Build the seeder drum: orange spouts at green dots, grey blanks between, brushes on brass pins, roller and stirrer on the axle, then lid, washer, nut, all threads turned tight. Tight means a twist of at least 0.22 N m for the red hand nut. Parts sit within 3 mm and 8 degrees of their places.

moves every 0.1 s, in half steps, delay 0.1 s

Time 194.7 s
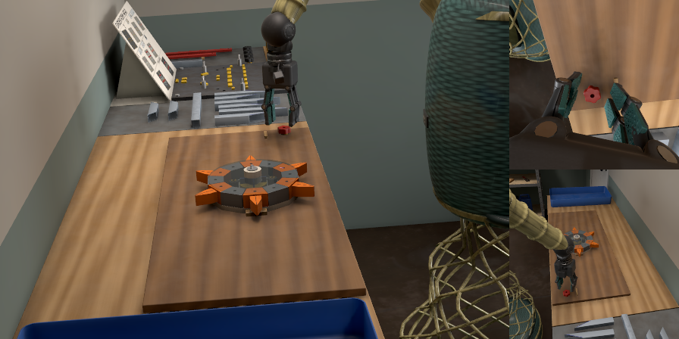C521 R511661754500600499407500537052e577513801

R501504514e502500500
Re499498496
hold
hold
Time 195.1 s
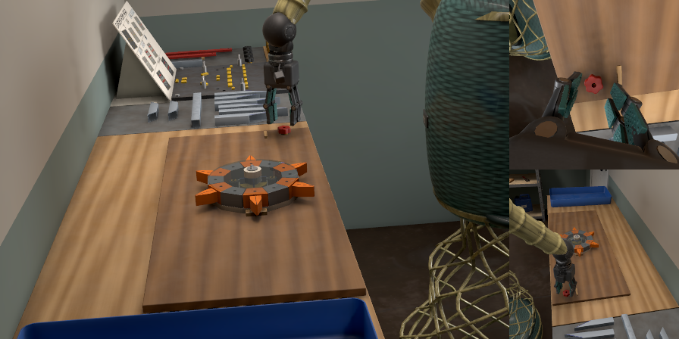C521 R512661757500600500408500538052e578514801

hold
hold
R500498498502500500500
R501500496504500501500
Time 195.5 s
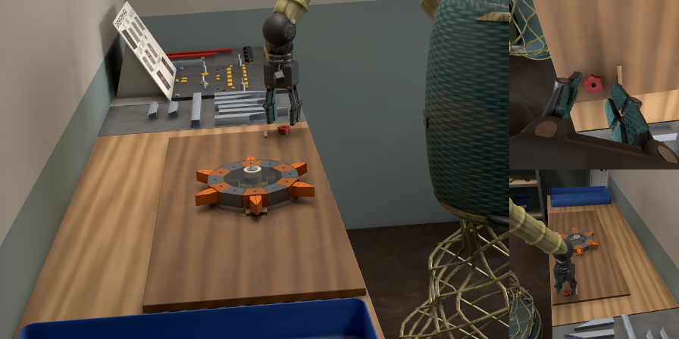C521 R512661757500600500408500538052e578513800

R499500496504498499500
R499502494506498499500
R501508494506498499500
R501512494506496499500
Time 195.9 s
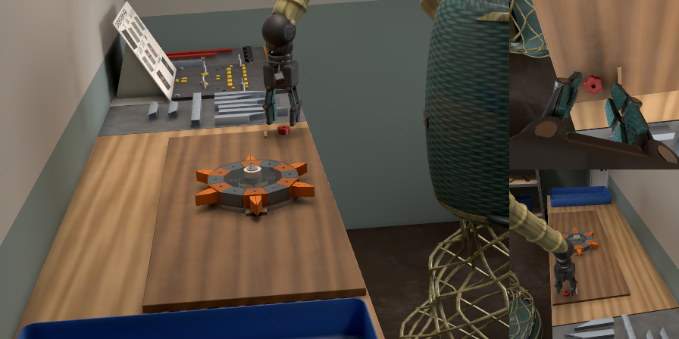C521 R512662756501600503407499537052e576512797

R499516494507496497500
R501518494
R501518494504498499500
R500516498
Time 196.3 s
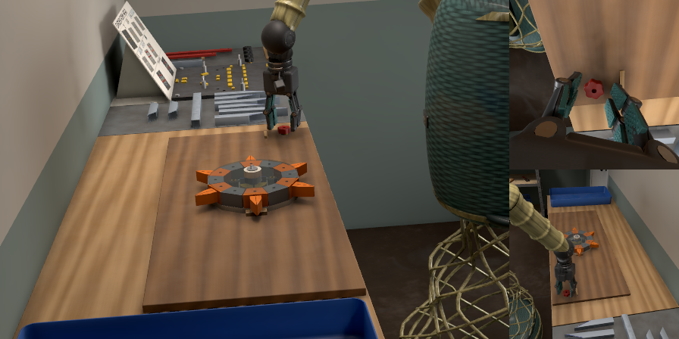C521 R512666755502600508406499535052e569511790

R500512498502500500500
R500508500
R500504500
hold
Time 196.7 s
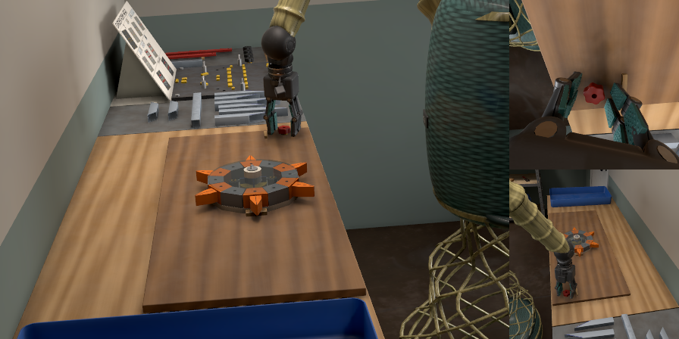C521 R512668755502600509406499535052e567511788

R500500498500500500460
R500500498500500500460
R500500500500500500460
R500500500500500500462
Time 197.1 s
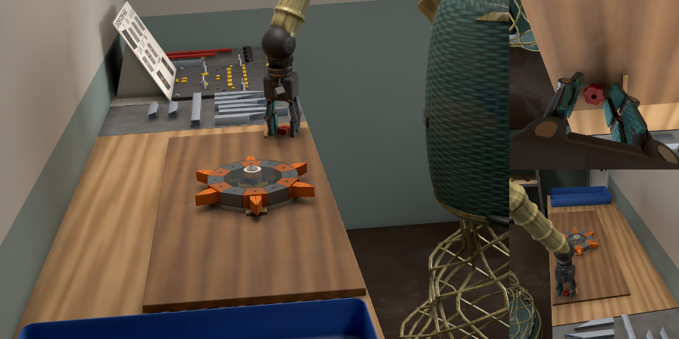C521 R512668755502600509406499535038e567511787

hold
hold
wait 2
R500488498
R501472496500498500500
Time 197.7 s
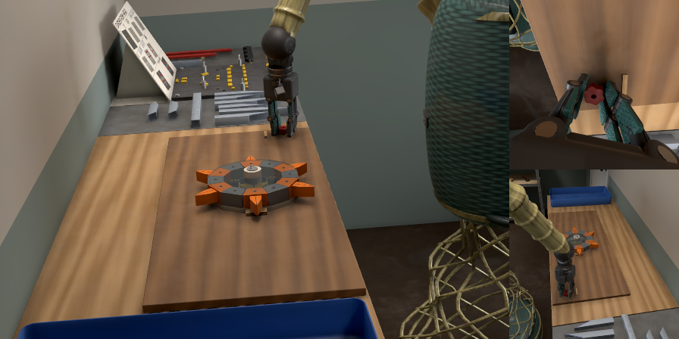C521 R512668755502600509406499535030e567511788

R499446486500494500500e541488522
R495428469500486500500
R489424445498474500500
R484434422498464500500
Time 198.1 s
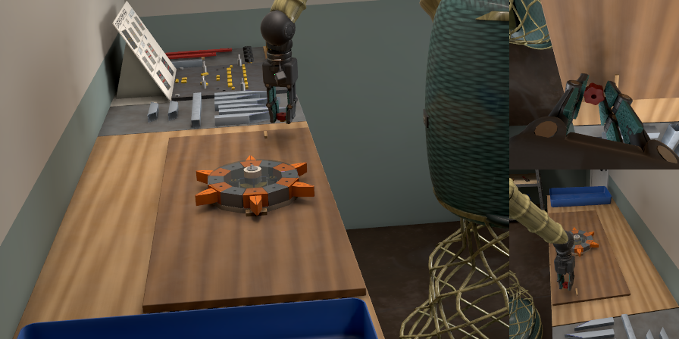C521 R511654748501600509403498524030e576508791

R477456400498454500500
R476478384496446499500e453514479
R476494374496442497500e434522474
R474500373494442499500e427526467
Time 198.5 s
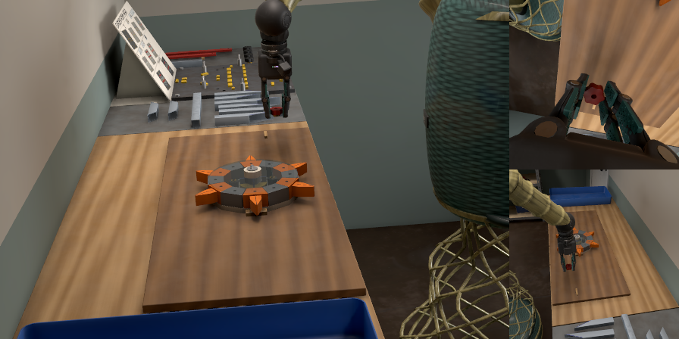C521 R506648728499600508400499492030e572508787

R474502371494440499500e424526462
R476500372494440499500e424530458
R476502372496440497500e423534454
R474502371496440497500
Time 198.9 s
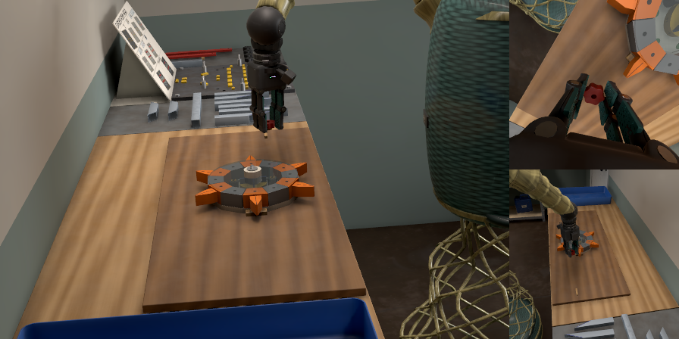C521 R500647698497600505416500445030e552515775

R474502371496440497500
R476500372496442497500
R477502380496444497500e431544445
R479502391496448497500e438546450
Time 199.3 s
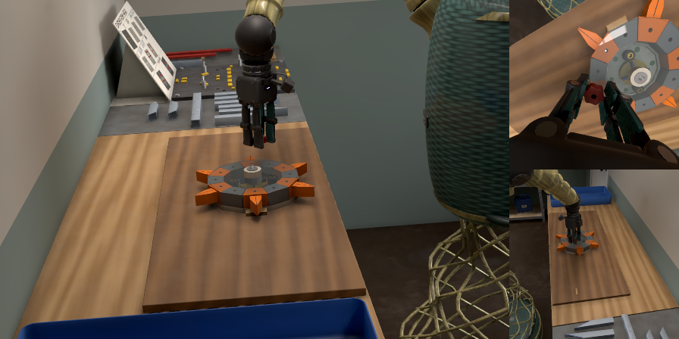C521 R496647674498600503443501418030e540520764

R483502412496458499500e451538457
R488502433498470500500
R493506460498482500500
R496510479498490500500
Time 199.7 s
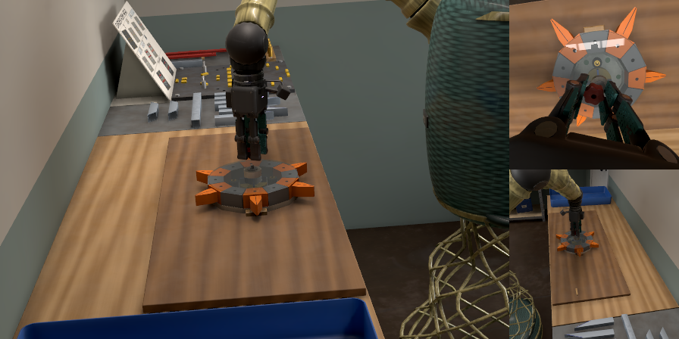C521 R492648657499600501469501405030e528529753

hold
hold
hold
R500500498
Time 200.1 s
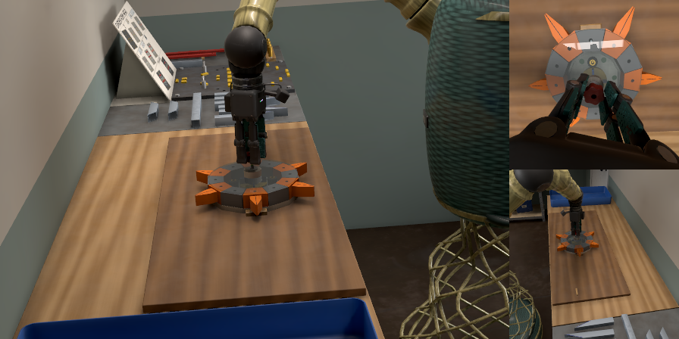C521 R492649656499600500470500405030e528530753

R500506500
R500510500
R500510500
R500508500
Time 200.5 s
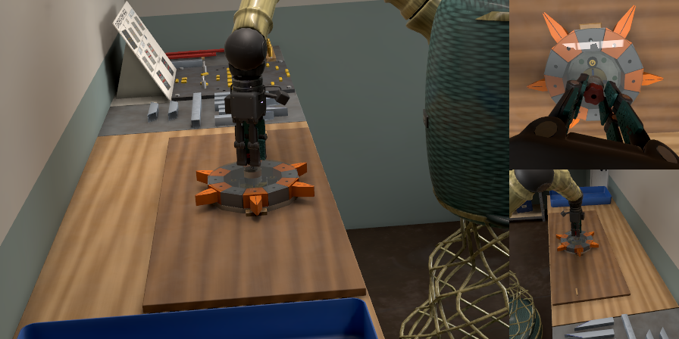C521 R492651656499600500470500405030e527530752

R500506500
hold
R500500498
hold
R500498500500508500500
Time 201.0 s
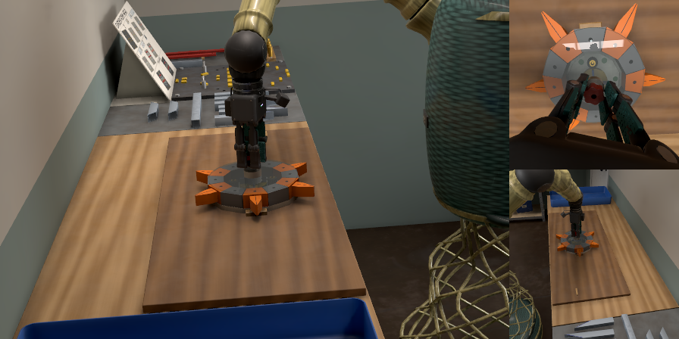C521 R492651656499600500470500405030e527531752

R500498500500546500500
R500500498500588500500
R500500498500610500500e539450442
R502500498500612500500
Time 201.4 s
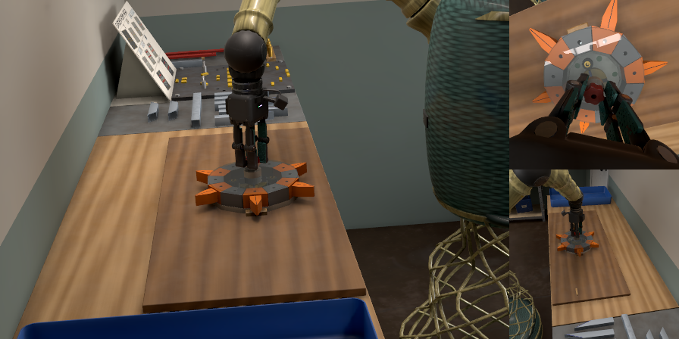C521 R492651656500600500440500420030e530526747

R502500498500612500500
R502500498500612498500
R502500498500614498500
R502500498500612500500
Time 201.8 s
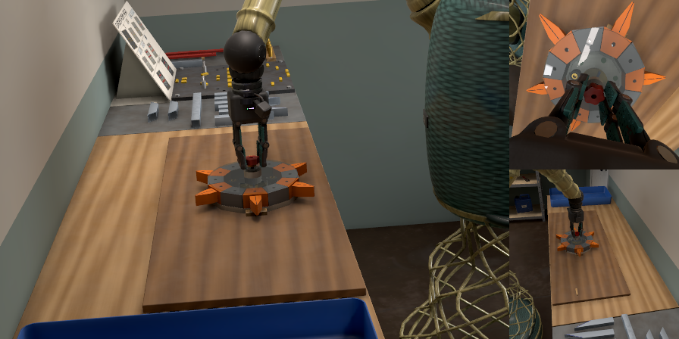C521 R492651656500600501400501492030e540515732

R502500498500612500500
R505500497500612500500
R505500497498612500500
R505500497498612500500
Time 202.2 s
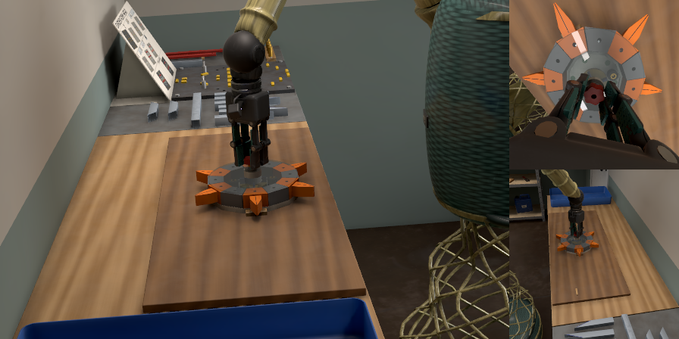C521 R491651656501600500436500577030e554507710

R505500497500602498500e538492434
R505500497500594498500e521498463
R505500497498592500500e508500487
R505500497498590500500e502500498
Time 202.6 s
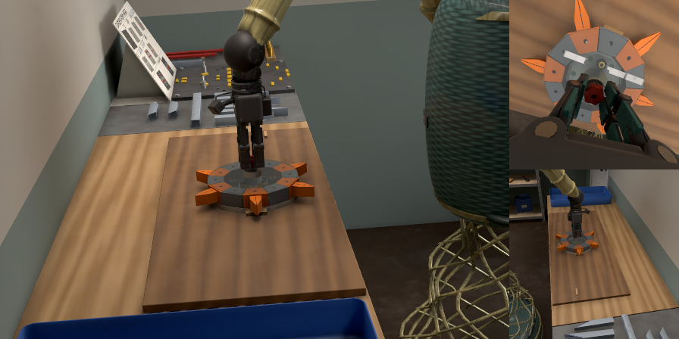C521 R491651656500600500498500600030e560506701

R505500497498588498500e497502504
R505502495498588498500e495502507
R505502495498590500500e497500504
R505502495498590500500e500500500
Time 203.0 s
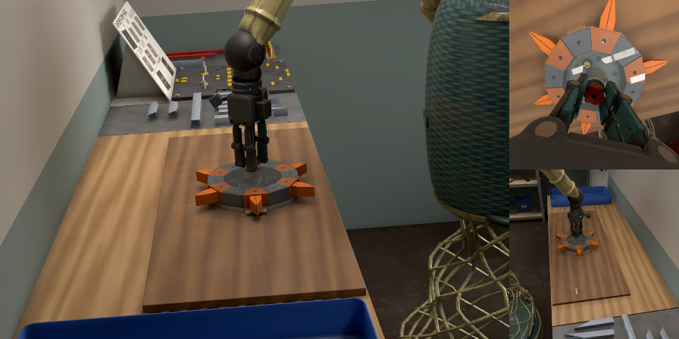C521 R491651656500600500561500579030e561506701

R503502494498590498500e497500504
R503502494498590498500e495502505
R503502494498590500500e498500502
R503502494498592500500e497500506
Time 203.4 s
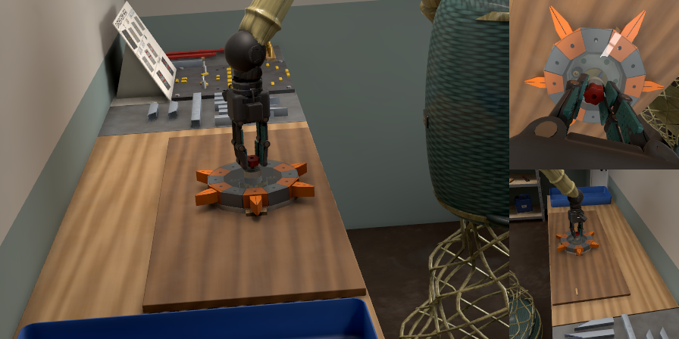C521 R491651656500600500597500523030e561506701

R503502494498570500500e492502511
R503502494500532500500
hold
hold
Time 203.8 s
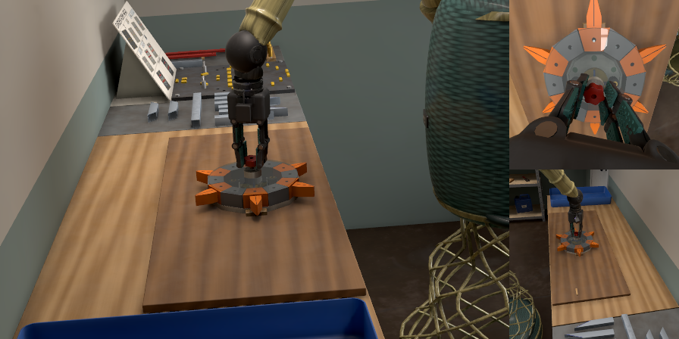C521 R492651656499600500597501474030e561505701

R500500498500500500500
hold
hold
hold
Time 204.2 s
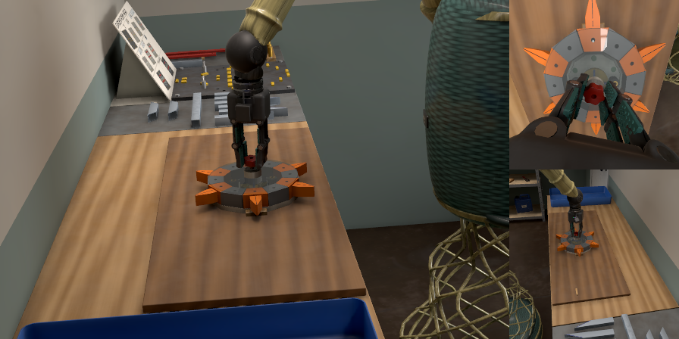C521 R491651656499600500596501473030e561505700

R500500500500500500500
hold
hold
hold
R500500500500500500512
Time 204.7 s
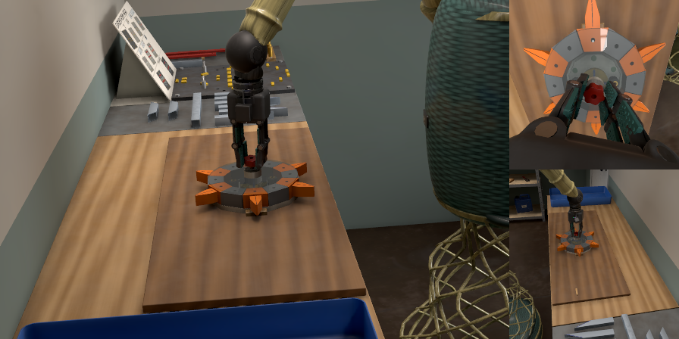C521 R491651656499600500596501473030e561505700

hold
hold
hold
R500500500500498500500
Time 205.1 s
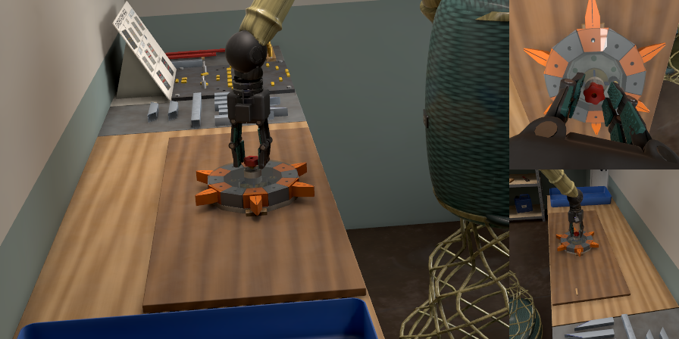C521 R491651656499600500596501472042e561505700

R502500498498468500500
R503500496498424500500
R500502498500396500500e446514584
R500502500500386500500
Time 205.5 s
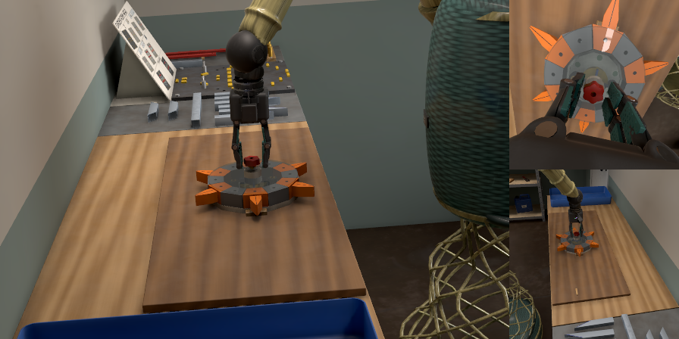C521 R492651656499600499600501510042e557506707

R500500500500386500500
R500498500502386500500e444534587
R500500500502384500500
R500502500500384500500
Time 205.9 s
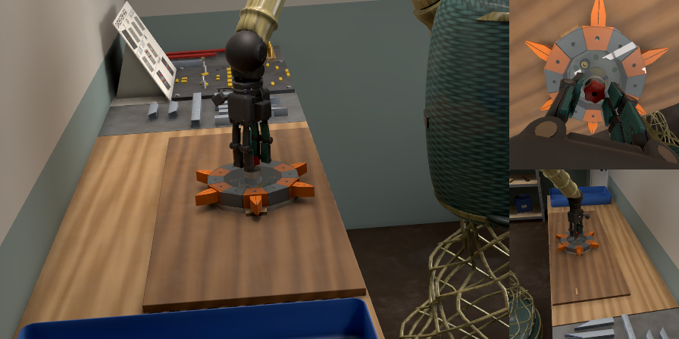C521 R492651656500600499557501582042e545511726

R500500500500384500500e445550578
R500500498500384500500
R500500500500384500500e449558568
R500500502502384500500e452560563
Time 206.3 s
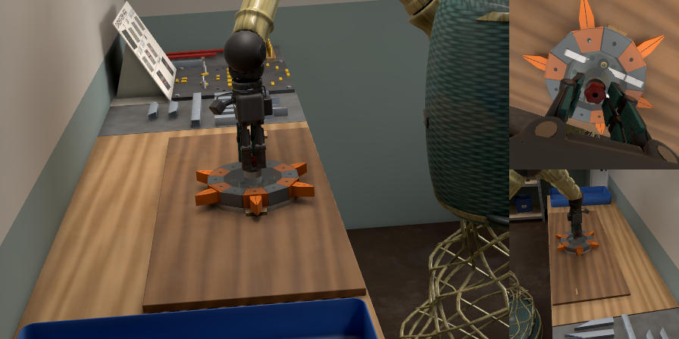C521 R492652656501600499473501596042e534522743

R500500502502386500500
R500502500500386500500e461560550
R500502498500386500500e461560546
R500500500500386500500
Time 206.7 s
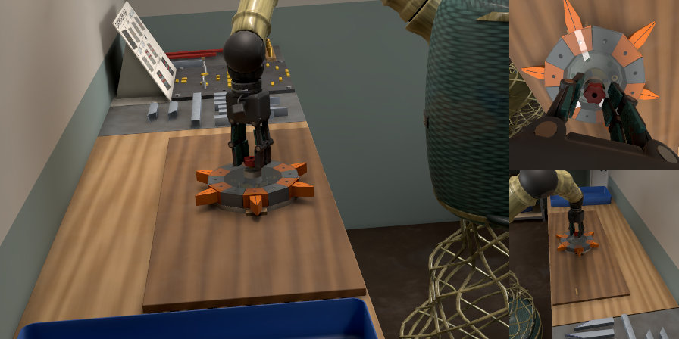C521 R492652656501600500409501542042e524534755

R500500500500388500500e472554534
R500500498500390500500e474554532
R500502500500390500500e475552526
R500500500500388500500e477548524
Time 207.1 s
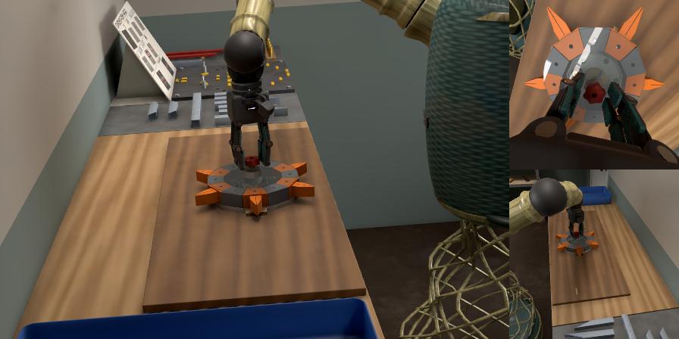C521 R492652656501600501413501451042e517549764

R502500498500390502500e480546521
R500500500502394502500e482544519
R500502500502394500500
R500502500500394500500e485542516
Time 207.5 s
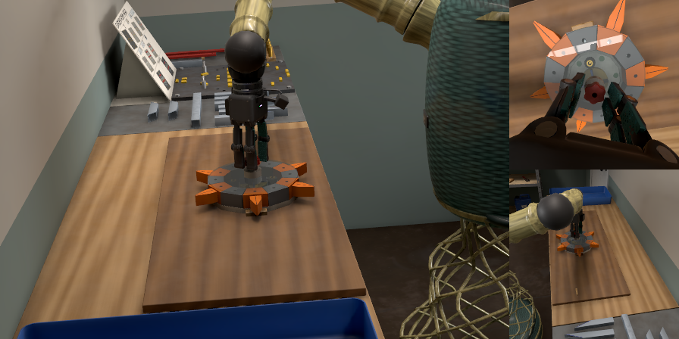C521 R492651656499600501466501406042e514556768

R500500498500398500460e485542518
R502500500500430500460
R500500500500472500460
R500500500500494500469
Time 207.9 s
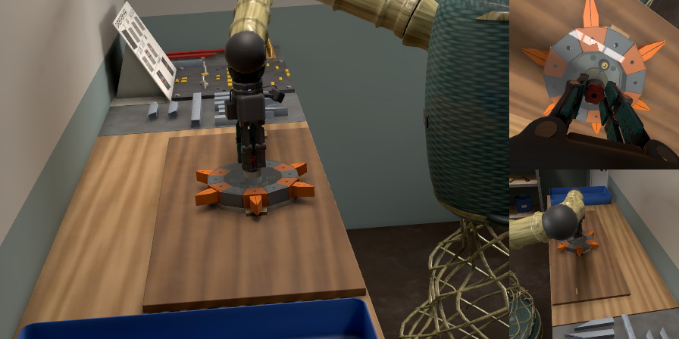C521 R492652656499600500526500403030e511564771

R500500500500502500500
R500500500500536500500
R500500500500578500500e510472488
R500500500500602500500e513466486
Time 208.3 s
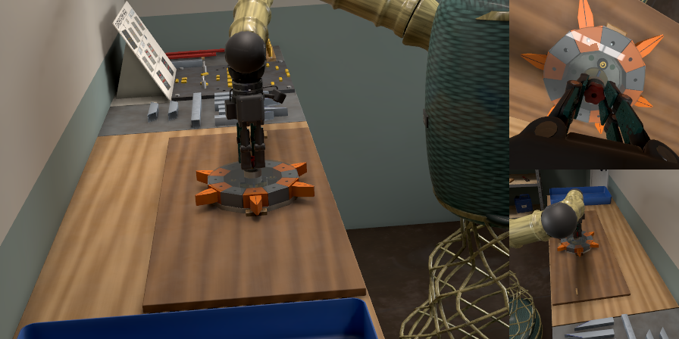C521 R492652656499600500509500400030e511563770

R500500500500608500500
R500500500500608500500e516458480
R500500498500608500500
R500500500500598500500e516460480
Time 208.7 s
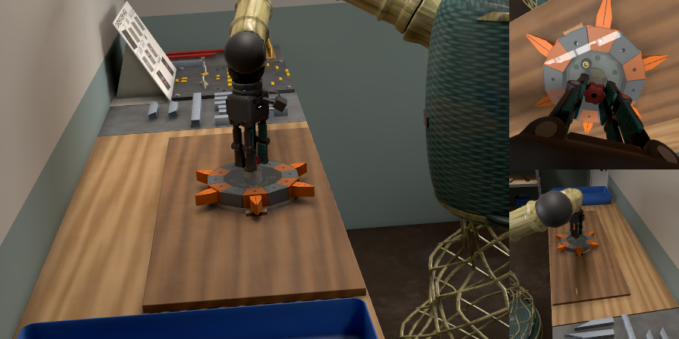C521 R492652656500600501427501432030e515552765

R500500498500572500500
R500500500500546500500
R500500498498536500500
R500500498500536500500e507488495
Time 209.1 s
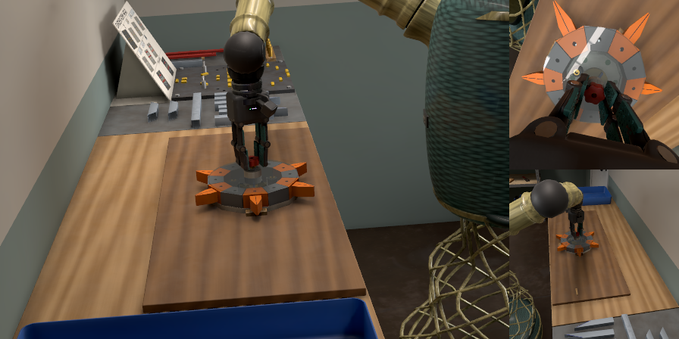C521 R492652656500600501406501465030e517547763

R500500498500536500500
R500500498498542500500
R502500498498568500500e515470482
R502500498500596500500
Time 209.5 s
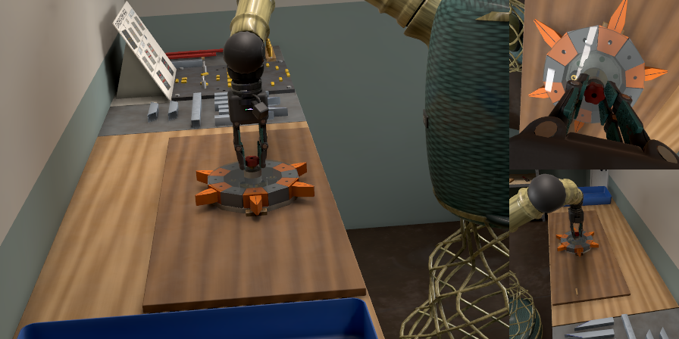C521 R492652656501600501400501496030e519544761

R502500498500610500500e529448465
R502500498498614500500
R502500498498614500500e537444454
R503500496500616500500
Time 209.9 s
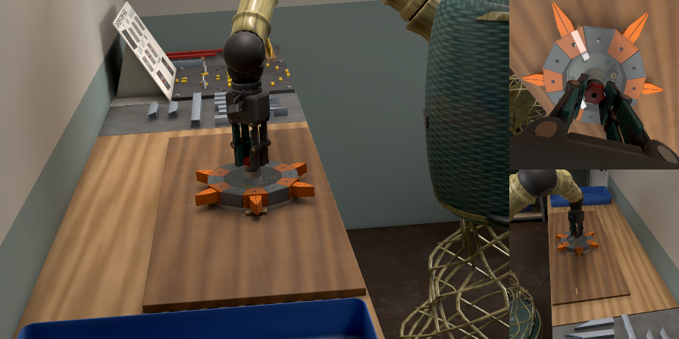C521 R492652656501600500437500578030e527530751

R503500496500618500500e543444443
R503500496498616500500
R503500496498614500500
R503500496498618500500e552450424
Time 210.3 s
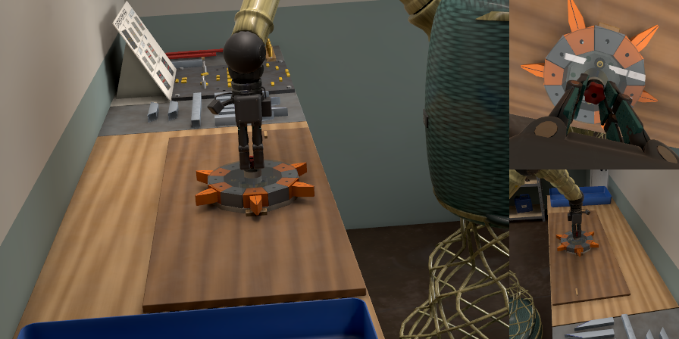C521 R492652656501600500509500600030e534521741

R503500496498616500500
R503500496498616500500e555460420
R503500496498616500500
R503500496500616500500e556472413
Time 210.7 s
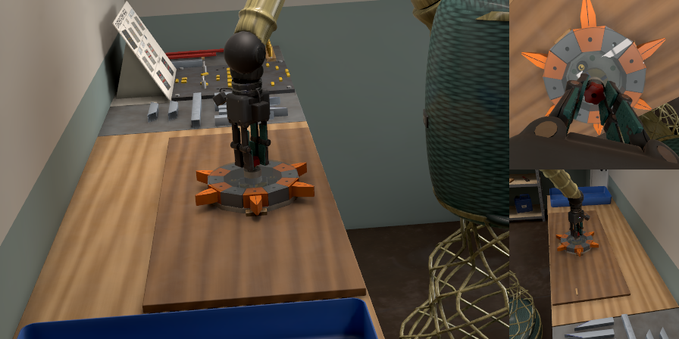C521 R492652656500600499588500548030e549509720

R503500494500616500500
R503500494500610500500e554484414
R503500494500572500500
R503500496500528500500
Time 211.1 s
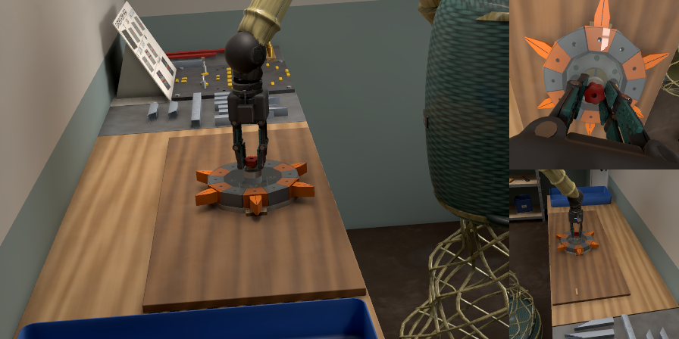C521 R491652656499600500598500479030e557506706

hold
hold
R503500496500498500513
hold
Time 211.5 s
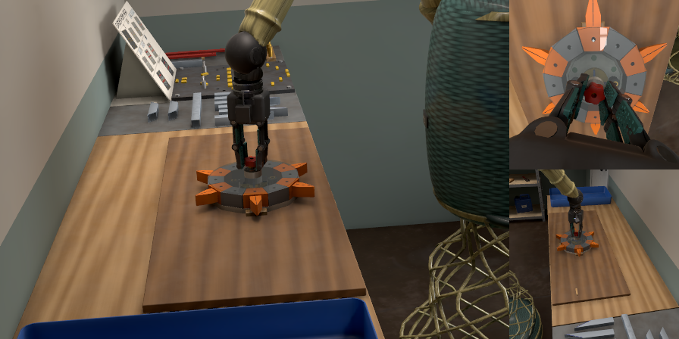C521 R492652656499600500596501473031e559506703

hold
hold
R500500502500494500500
R500500502500456500500
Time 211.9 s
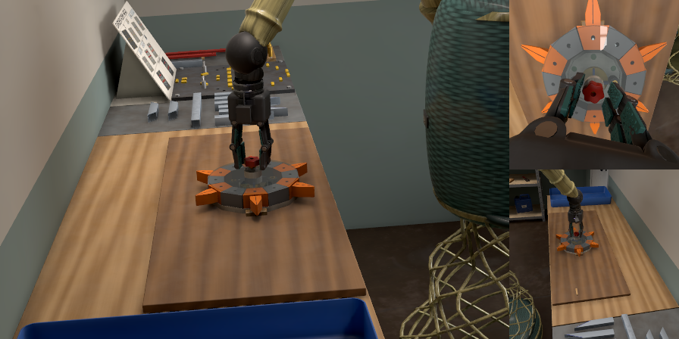C521 R492652656499600500597501474043e559506703

R500500500500412500500e457510571
R500500500500388500500
R500500502500384500500e443524591
R500500500500386500500
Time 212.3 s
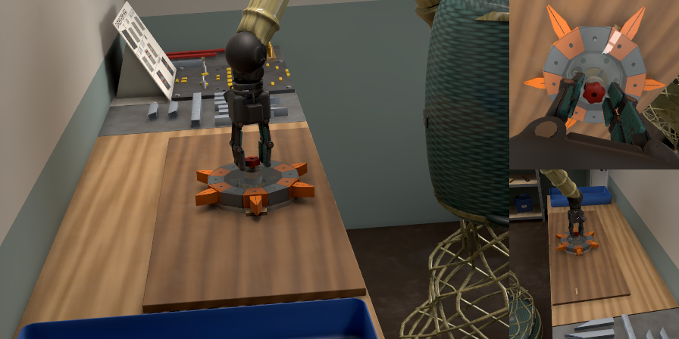C521 R492652656500600499592500539043e552508715

R500500500500386500500e442538587
R500500500500384500500
R498500502500384500500e445550580
R500500500500386500500e446554576
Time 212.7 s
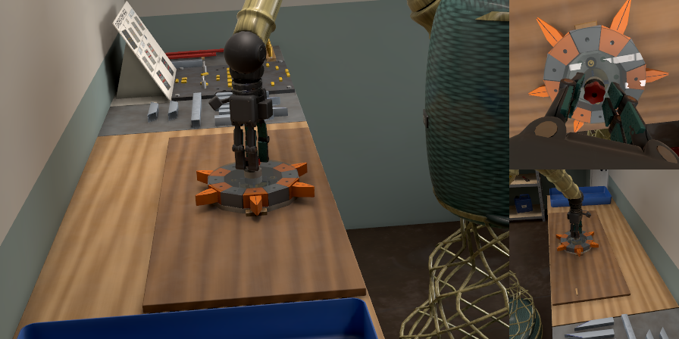C521 R492652656501600499519501598043e537518738

R500500498500384500500e449558570
R500500500500384500500e452558563
R500502500502386500500e455560557
R500500500502384502500
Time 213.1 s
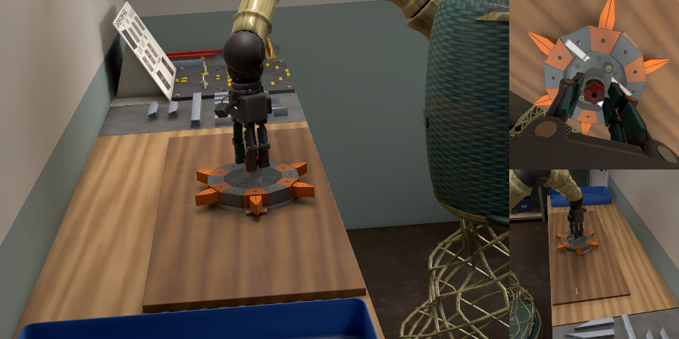C521 R492652656501600500446501584043e529527749

R500502500500384500500e466558545
R500500500500388500500e466558543
R500502500500388500500
R500500500500390500500e472552532
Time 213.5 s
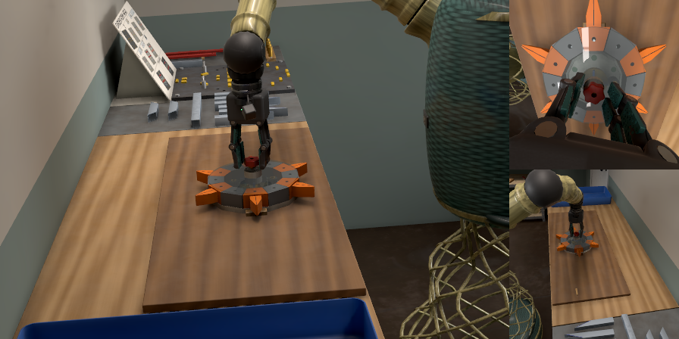C521 R492652656501600500400501503043e520543761

R502500498502390500500
R500500500502390500500e477550524
R500502500500388500500
R500502500500392500500e482548523
